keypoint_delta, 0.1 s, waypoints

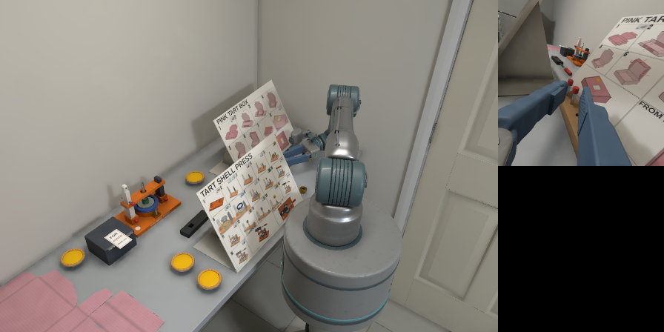R 132 1044 1442, -91 14 -39, -39 2 92, 24. Base. Camera 1119, 0 60 80, 100 0 0

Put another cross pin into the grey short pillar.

R478503490 B500500500
